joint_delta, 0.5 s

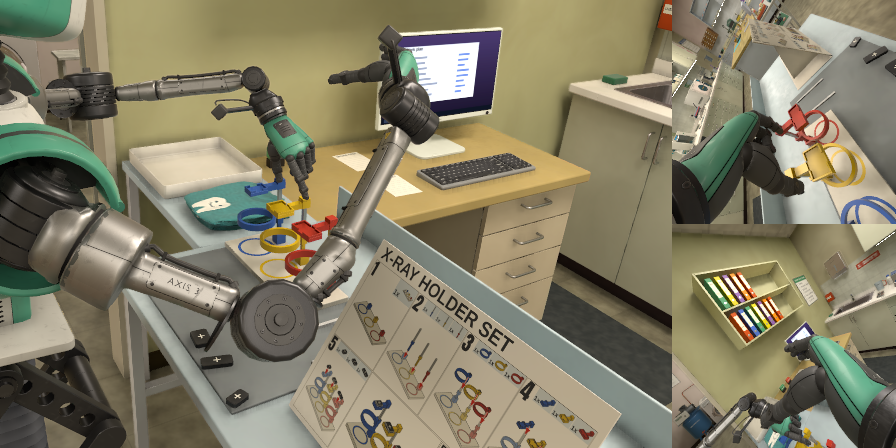R joints 60 35 -23 90 -74 51 -146, 560 -81 1354, -13 98 -16, 94 18 28, 96, tips 15 -12 123, 21 106 124, 4 106 125, -13 107 122, -28 104 102. L joints 75 42 -66 79 100 -69 -60, 574 142 1049, 21 0 -98, -7 100 -1, 56, tips 15 1 125, 15 -95 126, 6 -44 74, -10 -40 66, -21 -39 60. Torso joints 330. Base. Camera -86 -959 1614, 52 73 -45, 84 -54 8

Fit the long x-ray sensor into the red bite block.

R501500500500500500501500 L454556466721446587600471t500481500i500519500m500500500r500500500l500499500 B500500500
